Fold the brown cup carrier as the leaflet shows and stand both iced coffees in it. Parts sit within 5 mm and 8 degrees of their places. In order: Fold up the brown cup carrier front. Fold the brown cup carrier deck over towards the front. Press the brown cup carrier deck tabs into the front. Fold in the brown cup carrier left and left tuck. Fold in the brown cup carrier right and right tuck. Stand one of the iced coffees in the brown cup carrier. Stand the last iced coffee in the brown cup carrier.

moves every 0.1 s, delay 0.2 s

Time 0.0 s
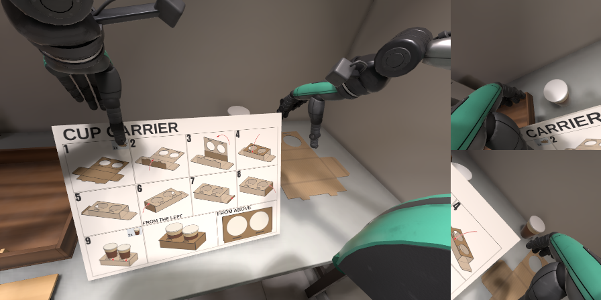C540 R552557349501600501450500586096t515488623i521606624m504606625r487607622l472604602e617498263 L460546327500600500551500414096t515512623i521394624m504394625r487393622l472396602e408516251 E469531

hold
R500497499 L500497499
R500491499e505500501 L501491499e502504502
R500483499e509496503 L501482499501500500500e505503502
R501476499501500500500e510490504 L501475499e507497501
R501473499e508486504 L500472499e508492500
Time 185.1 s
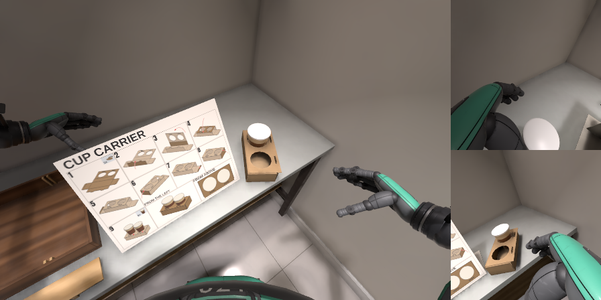C549 R577604310423559525530499595096t515489623i521605624m504605626r487606621l472604603e588582193 L400610361577564506508500400096t515517620i521389621m504389623r488388619l472391599e398579258 E498547

L500499500
hold
hold
L507520502t500499500i500501500m500501500r500501501
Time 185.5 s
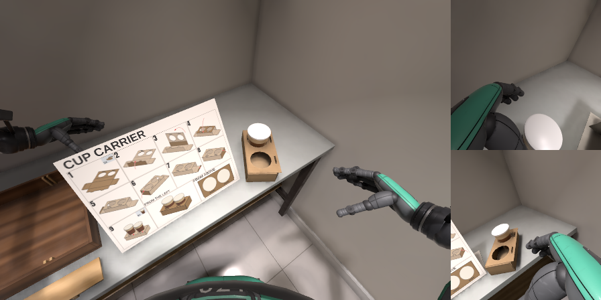C549 R577604310423559525530499595096t515489623i521605624m504605626r487606621l472604603e588582193 L400611361576564506508500400096t515517620i521389621m504389623r488388619l472391599e398580258 E498547

L515538504t500497502i500503502m500503502r500503502l500502502
L525541504t500494502i500504502m500502501
L527528504t500499501i500502501r500503501l500503502
L524518502t500496501i500503501m500501500
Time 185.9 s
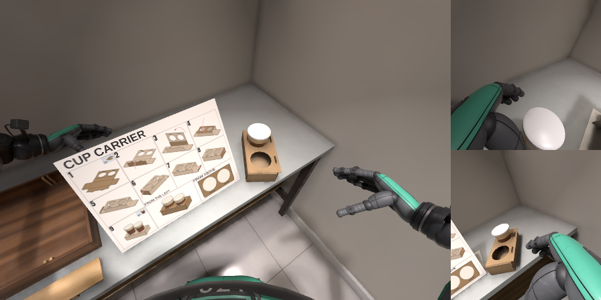C549 R577604310423559525530499595096t515489623i521605624m504605626r487606621l472604603e588582193 L403620361576564506508500400096t515516621i521390622m504390624r488390620l471392600e401582259 E498547

L518511501t500491503i500505502m500503501
L512506500t500498500i500501500m500501500
L507503500t500495501i500502500m500501500
Lt500505498i500497499
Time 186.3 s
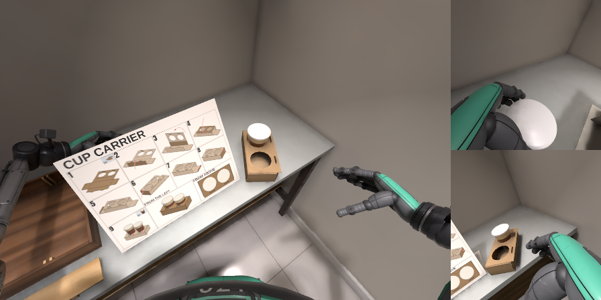C549 R577604310423559525530499595096t515489623i521605624m504605626r487606621l472604603e588582193 L413628362576564506508500400096t515508624i521396625m504393624r488392621l472396602e406586258 E498547

L501500501m500500501
hold
Lt500499501i500504502m500504501r500505501l500505503
Lt500492502i500510502m500510501r500510501l501509505
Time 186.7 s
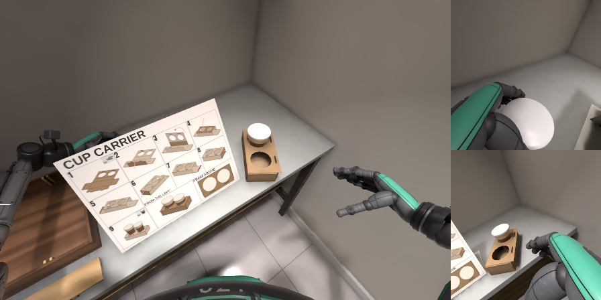C549 R577604310423559525530499595096t515489623i521605624m504605626r487606621l472604603e588582193 L414628362576564506508500400096t515512622i521393624m504392625r488392621l472396602e406587258 E498547

Lt500491502i500512502m500512501r500511501l501510505
Lt500494501i500501500m500512500r500512500l501509504
Lt500498501i500495499m500511500r500511500l500503501
Lt500490502i500498499m500498499r500499500l500497499
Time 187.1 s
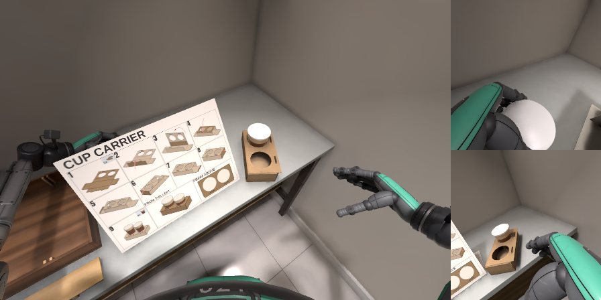C549 R577604310423559525530499595096t515489623i521605624m504605626r487606621l472604603e588582193 L414628362576564506508500400090t515508623i521402627m504405626r488405622l473407608e406587258 E498547

Lt500478503i499506502m500497500
Lt501468502i499513503m500501500
Lt501470501i499516503
Lt501475499i499521503m500506500r500501500l499500500
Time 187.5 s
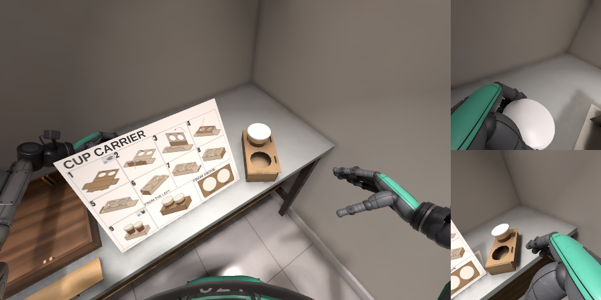C549 R577604310423559525530499595096t515489623i521605624m504605626r487606621l472604603e588582193 L414628362576564506508500400081t515499625i521398626m504407625r488404622l473405607e406587258 E498547

Li499522503r500502500l500501500
Lm500506500
hold
L500498500
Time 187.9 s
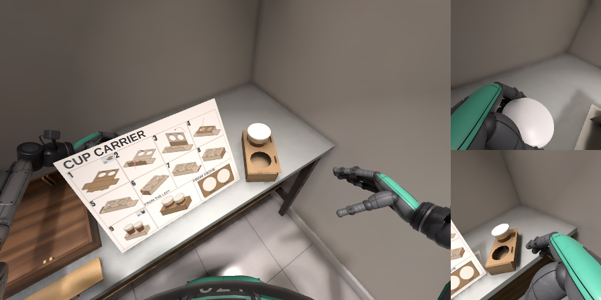C549 R577604310423559525530499595096t515489623i521605624m504605626r487606621l472604603e588582193 L414628362576564506508500400076t515496625i521402626m504409626r488406622l473408608e406587258 E498547

L501492500
L500484500
L500471499
L500463499
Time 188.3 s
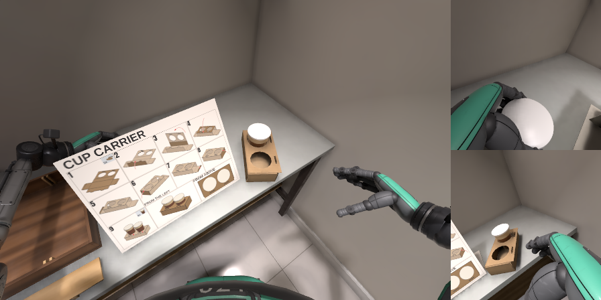C549 R577604310423559525530499595096t515489623i521605624m504605626r487606621l472604603e588582193 L414625362576564506508500400076t514496625i521403626m504409626r488406622l473409608e405586257 E498547

L500472499
L500487500
hold
hold
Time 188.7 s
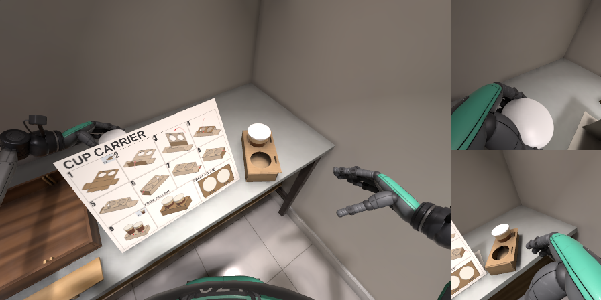C549 R577604310423559525530499595096t515489623i521605624m504605626r487606621l472604603e588582193 L414615362576565506508500400076t514496625i521403626m504409626r488406622l473409608e403585255 E498547

hold
L499477499e491493497
L499454500500499500500t504477500
L499441500
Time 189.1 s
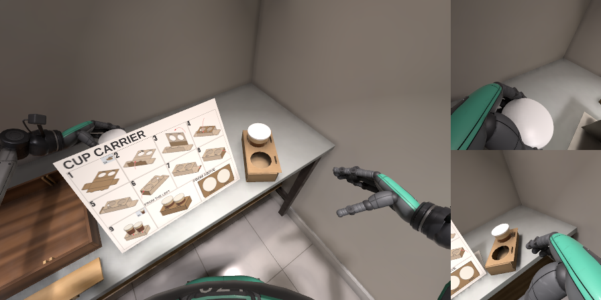C549 R577604310423559525530499595096t515489623i521605624m504605626r487606621l472604603e588582193 L414613362577564506508500400076t514496625i521403626m504409626r488406622l473409608e402584255 E498547

L500443500500499500500
L502443500500498500500
L505443501500498500500
L510444500500497500500
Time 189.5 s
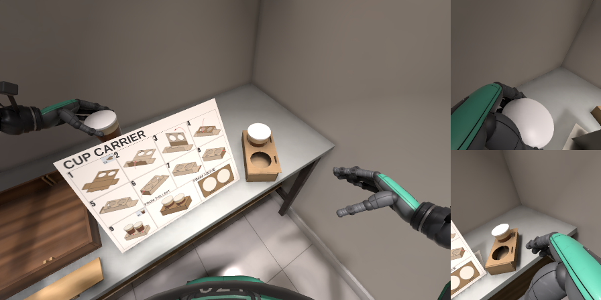C549 R577604310423559525530499595096t515489623i521605624m504605626r487606621l472604603e588582193 L414590363576564508510500401076t515496625i521403626m504409626r488406622l473408608e396578254 E498547

L515445500500496500500
L520446500500495500500
L523448499500495500500
L531456497500495499500
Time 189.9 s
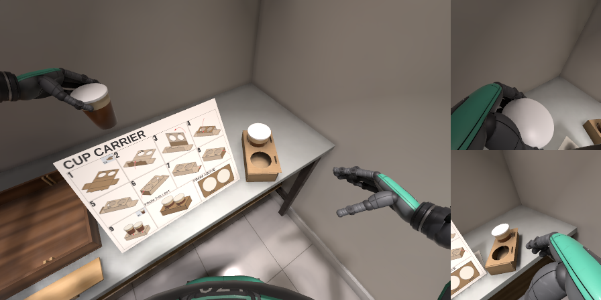C549 R577604310423559525530499595096t515489623i521605624m504605626r487606621l472604603e588582193 L419568364575565512516500401076t515496625i521403626m504409626r488406622l473408608e392572257 E498547

L539464496500494499500
L548476494500493500500
L553485492500493500500
L556495490500493500500
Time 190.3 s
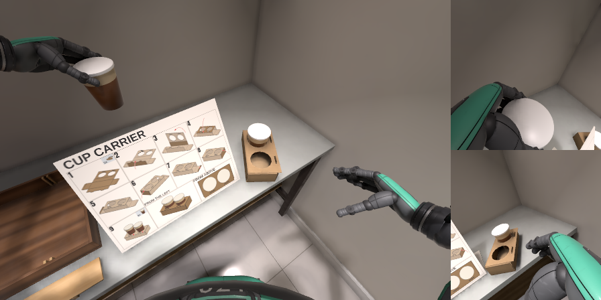C549 R577604310423559525530499595096t515489623i521605624m504605626r487606621l472604603e588582193 L434553362574564519524500403076t515496625i521403626m504409626r488406622l473408608e391569260 E498547

L556499490500493499500
L555501490500493499500
L555501491500493499500
L555502491500493500500
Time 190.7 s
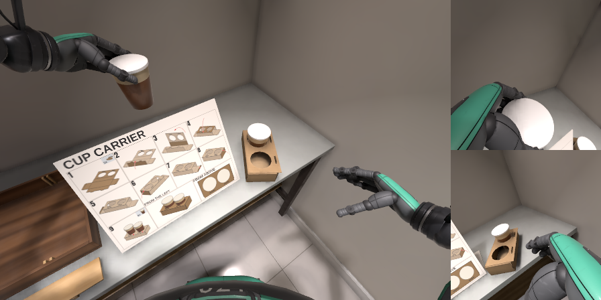C549 R577604310423559525530499595096t515489623i521605624m504605626r487606621l472604603e588582193 L457552359572564526534500406076t515496625i521403626m504409626r488406622l473408608e394572264 E498547

L555504491500493500500
L555507492500493500500
L555510493500493500500
L554513494500493500500
